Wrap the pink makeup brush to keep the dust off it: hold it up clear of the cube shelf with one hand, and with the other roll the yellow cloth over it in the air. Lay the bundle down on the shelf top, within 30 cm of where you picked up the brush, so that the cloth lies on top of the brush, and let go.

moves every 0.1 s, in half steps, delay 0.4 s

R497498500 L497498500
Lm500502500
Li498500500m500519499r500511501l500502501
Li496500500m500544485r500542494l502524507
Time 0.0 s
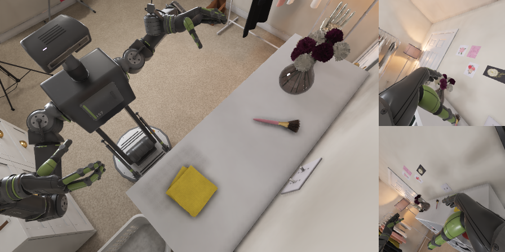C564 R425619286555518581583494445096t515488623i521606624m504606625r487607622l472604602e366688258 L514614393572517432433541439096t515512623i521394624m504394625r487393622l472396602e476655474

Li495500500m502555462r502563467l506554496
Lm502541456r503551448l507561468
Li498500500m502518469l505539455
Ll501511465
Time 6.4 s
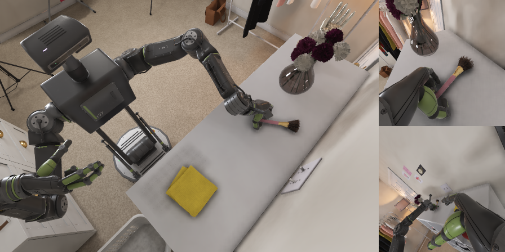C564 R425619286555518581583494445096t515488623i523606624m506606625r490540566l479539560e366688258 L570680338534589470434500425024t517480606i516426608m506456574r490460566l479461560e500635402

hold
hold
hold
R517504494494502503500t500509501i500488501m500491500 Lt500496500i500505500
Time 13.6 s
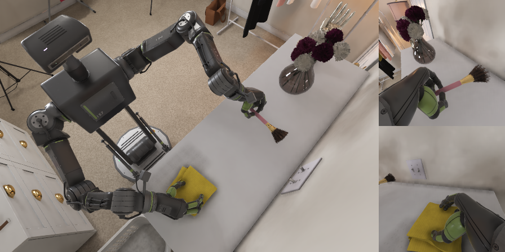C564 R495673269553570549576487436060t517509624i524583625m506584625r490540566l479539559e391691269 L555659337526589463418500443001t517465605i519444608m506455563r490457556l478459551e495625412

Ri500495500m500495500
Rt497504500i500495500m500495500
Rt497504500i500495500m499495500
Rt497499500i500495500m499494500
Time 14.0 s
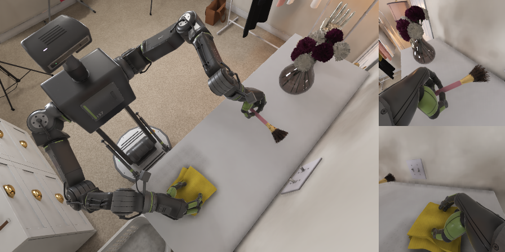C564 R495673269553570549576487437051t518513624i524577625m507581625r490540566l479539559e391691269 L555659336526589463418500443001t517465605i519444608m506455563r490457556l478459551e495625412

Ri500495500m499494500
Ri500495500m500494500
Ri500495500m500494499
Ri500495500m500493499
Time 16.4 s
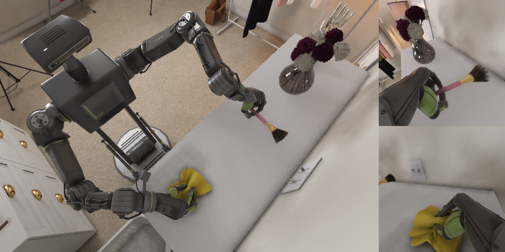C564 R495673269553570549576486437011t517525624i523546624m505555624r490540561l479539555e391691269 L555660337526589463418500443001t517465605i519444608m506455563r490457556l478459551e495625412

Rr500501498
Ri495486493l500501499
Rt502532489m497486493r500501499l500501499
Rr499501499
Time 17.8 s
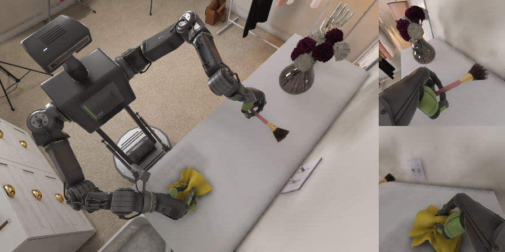C564 R495673269553570549576486437009t517526624i524548625m507553625r490542556l478542551e391691269 L555659337526589463418500443001t519466606i519444608m506455562r490457556l478459551e495625412

R497474500
R497460503 L493496501500502500500
R496446507499498499500 L479490498500508500500
R496434516497498494500r499501500 L460484494500516500500
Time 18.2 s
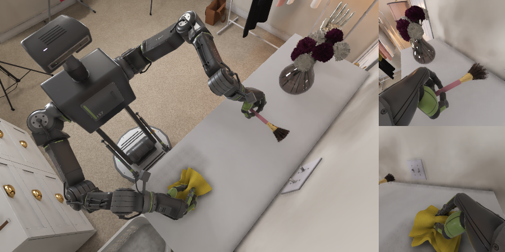C564 R495673269553570549576487437009t517526624i524548625m507552625r490542556l478542551e391691269 L555660336526589463418500443001t519466606i519444608m506455562r490457556l478459551e495625412

R493420530496496490500 L441480491500526500500
R491412545494492486500 L427478491500534500500
R491412556496490482500 L422478492500536500500
R490414564496488479500e511474503 L421482491500536500500
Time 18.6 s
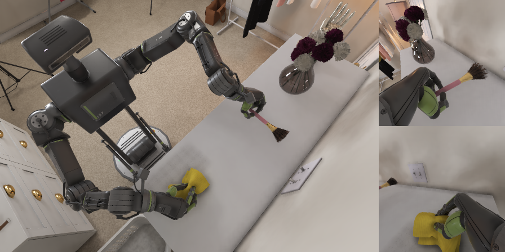C564 R495664270552570549577486437008t517526624i524548625m507552625r490542556l478542551e394684269 L553659336525589462416500446001t519466606i519444608m506455562r490457556l478459551e495625414

R490420566495486477500e501468496 L422486489499536501500
R490426569493486476500m498486493e500474497 L422488489500536503500
R488432576492486474500e503478500 L424486488500538500500t501487494
R488438579492486472500e504484501 L425490489500536500500
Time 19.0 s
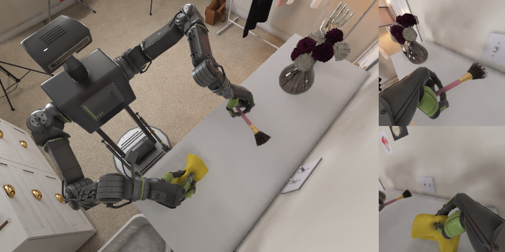C564 R494645280557565550578475442008t518527624i524548625m507552625r490543556l478542551e397678269 L537655334515589457405501468002t519466606i519444608m506455562r490457556l478459551e493624423

R488452576493486473500t499532489e506492503 L431492490500532500500
R490470566495486477500e500500500 L441492491500528500500
R490494547494490483500e493508496 L453494493500522503500
R493512527497494489500t499532488e493514496 L465496495500516503500
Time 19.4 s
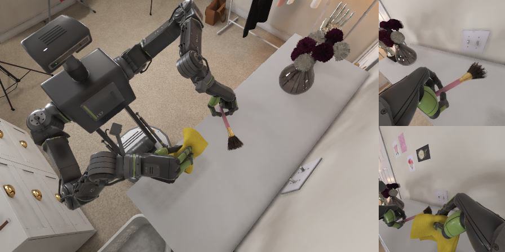C564 R493629296563557552577458453007t519527624i524548625m508550625r490543556l478542551e397672269 L521653331503589455400501496001t519466606i519445607m506455562r490457556l478459551e493624429

R494512511m496487493 L480498497500508500500
hold
hold
hold
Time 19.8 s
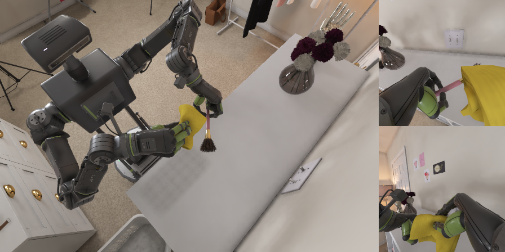C564 R492625309567550555574444461007t520527624i524549625m508550625r490543556l478542551e396673268 L509652330493589456401500515001t518466606i519444607m506455562r490457556l478459551e492625430

hold
hold
R509508497504498504500
R524518496506498511500
R535526496505500520500
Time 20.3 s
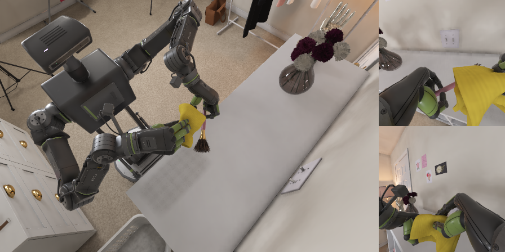C564 R492626310567549556573444462007t520527624i524549625m508549625r490543556l478542551e396674268 L508652329493589456401500517001t518466606i519444607m506455562r490457556l478459551e492625431

R538532496505500528500
R535534496504500533500 Lt502489495i503514490
R530530496504500533500 Lt502494497i502510493l500499499
R521524496504500533500 Lt501494497i502508497
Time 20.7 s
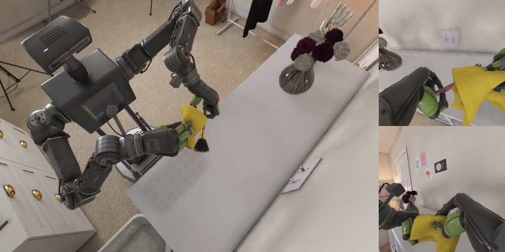C564 R494628309564551557576448461007t520527625i524549625m508549625r490543556l478542551e398674269 L507652329493589456401500517001t518466606i519444607m506455562r490457556l478459551e492625431

R513520496504500530500 Lt501493496
R507512499503500523500 Li501509496
R503506500501500516500
R499502499500500508500
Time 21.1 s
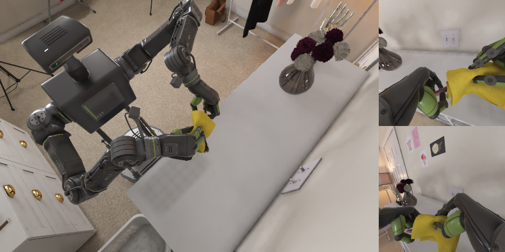C564 R503637308549563560587471459007t519527625i524548625m508549625r490543556l478542551e404666274 L508652329493589456401500516002t518466606i519444608m506455562r490457556l478458551e492625430

Lt501493497i502510495l500500501
hold
R496496501 Lt501492496i502511494
Lt501491496
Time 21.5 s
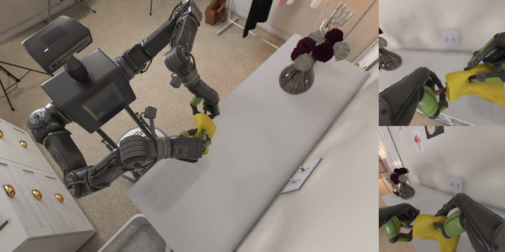C564 R505640308539569561590486459007t518526625i524547625m508549625r490543556l478542551e407661277 L508652329493589456401500517002t517466606i518444609m506455562r490457556l478458550e492625430

R496498501501500501500 Li502511493
R501504499 L503504500i503512493
R511514497 L511516497t502490495
R525534497 L524536496
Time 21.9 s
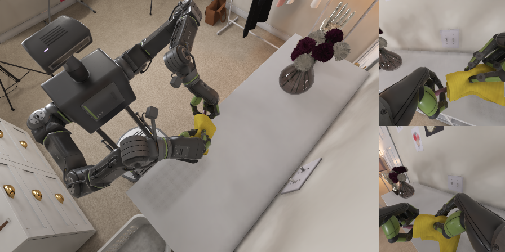C564 R505640308538569561590486459007t518526625i524547625m508549625r490543556l478542551e407661277 L508652329493589456401500517001t517466606i518444609m506455562r490457556l478458551e492625430

R538552493 L537554495
R545562492 L545564492t502489494i503513492
R547564493e518520519 L548568492e524536496
R542558495e514508514 L544562493t502488493i503514491
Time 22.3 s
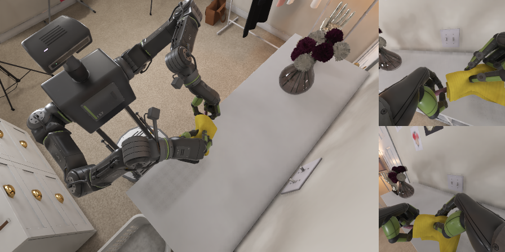C564 R506642308538569562590487459007t518526625i524547625m508549625r490543556l478542551e408662278 L509654329493589456401500517001t517466606i518444609m506455562r490457556l478458551e493626430

R537550495e510496510 L537552495t502487493e510514496
R524538493e507492507 L525540497t502486493i503516490e509520494
R513524496e504496507 L513526499t502485492i503516489
R504516499e501498504 L506518500i503517489
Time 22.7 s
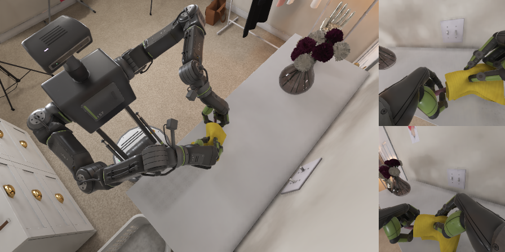C564 R516655306538569562590487459007t518526625i524547625m508549625r490543556l478542551e411667281 L519668328492590456401500517001t517466606i518444609m506455562r490457556l478458551e497632430

R500512500e499500501 L500510500t503484491
R496506499 L497506500
hold
L497500500
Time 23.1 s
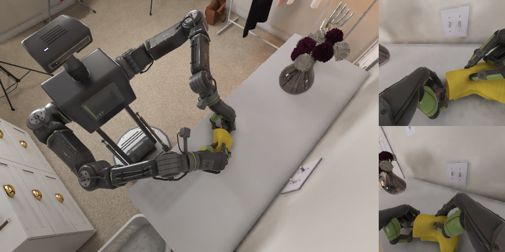C564 R524665305538569562590487459007t518526625i524547625m508549625r490543556l478542551e413666283 L526678327493589456401500517001t516466606i519444609m506455562r490457556l478458551e499637430

hold
hold
Rt500529490i496490496m497492495 Lt503486493i503514490m500500501r500501501l501501500
Rt498510497i501511503m499508500r500500503l501498502 Lt502496497i501503495m500501505r500502503l500501501
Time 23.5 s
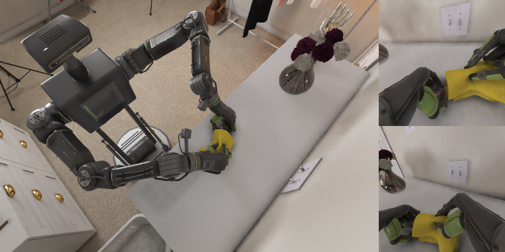C564 R524666305538569562590487459007t518526625i524547625m508549625r490543556l478542551e412666283 L527679327493589456401500517001t516466606i519445609m506455562r490457556l478458551e500637429

Rt498488500i504531502m499530502r501496506l501498505 Lt501506500i499489498m500502508r500501505l501504505
Rt498479500i502533501m500536500r501497508l501498508 Lt500511501i498486499m500501506r500502506l501502505
Rt497475500i499527498m499531499 Lt500512502i498484500m500500506r500501504
R496498501i498515497m499514498r500500504 Li499492501m500499505r500500502l500500502
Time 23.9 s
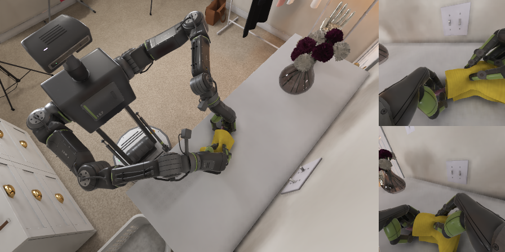C564 R524666305538569562590487459009t517527625i523550626m507552625r490543557l478541551e412666283 L527679327493589456401500517001t516466606i518444609m506456564r490458557l478458551e500637430

Rt500496499i499507498m500503499 Lt500503499r500500502l500500502
Rt500501500 Li500501500
Lr500500502l501500502
Rt500501500 Lr500500502
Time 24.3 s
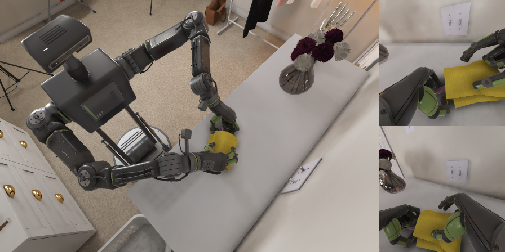C564 R524666305538569562590487459064t515506625i524583626m506588625r491540564l479539559e412666283 L527680327493589456401500517019t517476607i517429607m506457572r490459562l479461556e500637430

R494492497t500501500 L497492500l500500502
R493484496m500499501 L497484503r500501501l500500501
R490470490 L496470507
R486456486 L497454511
R482440481 L500436514
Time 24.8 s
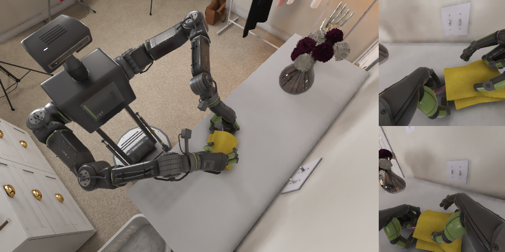C564 R524666305538569562590487459067t515506624i524588625m507588625r490540566l479539559e412666282 L527679327493589456401500517021t517478606i517429608m506456574r490459565l479461559e499637430

R480426474 L500420517
R478416472e499440510 L500410520e489482503
R476414470e493428513 L501408521e490482501
R479424473e494430517 L500420517
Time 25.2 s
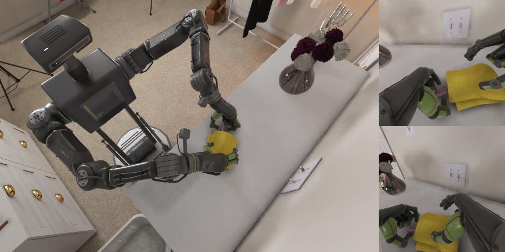C564 R522659303538569562590487459066t515506624i524588625m507587626r490540566l479539559e412661282 L527672328493589456401500517021t517478606i517429608m506456574r490460566l479461560e498634431

R483440480e496444521 L498438513
R487464487 L499460507
R493484496 L499482504
hold
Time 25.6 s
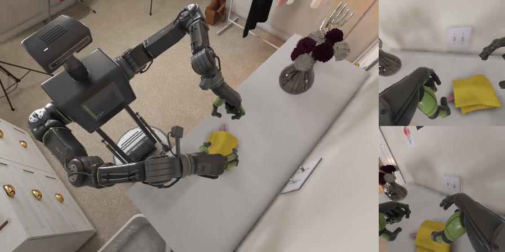C564 R519644297538569562590487459066t515506624i524588625m507587626r490540566l479539559e411651284 L528655332493589456401500516021t517478606i517429608m506456574r490460566l479461560e496631433

hold
R494498500
hold
hold
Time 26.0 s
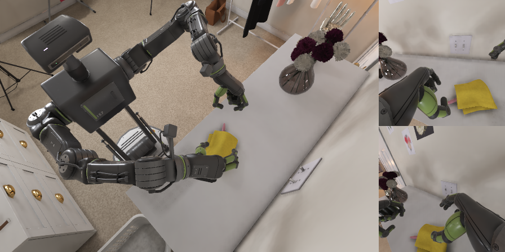C564 R517635294538569562590487459066t515506624i524588625m507587626r490540566l479539559e410643286 L528646334493589456401500517021t517478606i517429608m506456574r490460566l479461560e494629432

R494498500
R494498500
R494498500
hold
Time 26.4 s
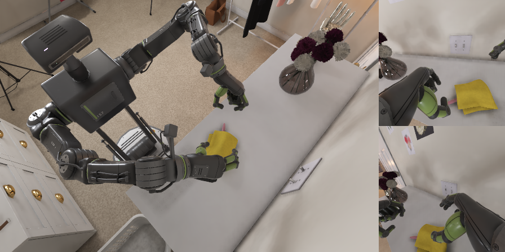C564 R517635294538569562590487459066t515506624i524588625m507587626r490540566l479539559e410643286 L528647334493589456401500517021t517478606i517429608m506456574r490460566l479461560e494629432

hold
hold
hold
hold
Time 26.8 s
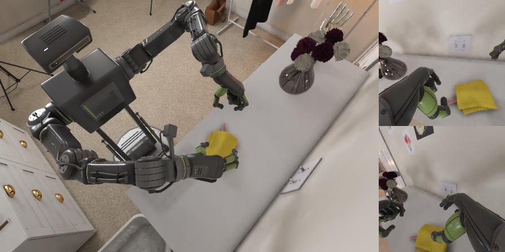C564 R517635294538569562590487459066t515506624i524588625m507587626r490540566l479539559e410643286 L528647334493589456401500517021t517478606i517429608m506456574r490460566l479461560e494629432

hold
hold
hold
hold
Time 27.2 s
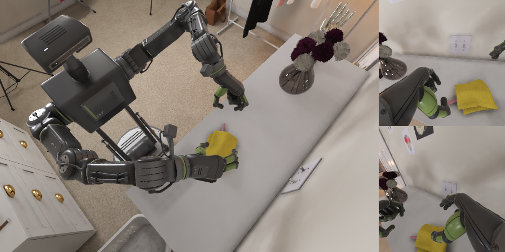C564 R517635294538569562590487459066t515506624i524588625m507587626r490540566l479539559e410643286 L528647334493589456401500517021t517478606i517429608m506456574r490460566l479461560e494629432

done
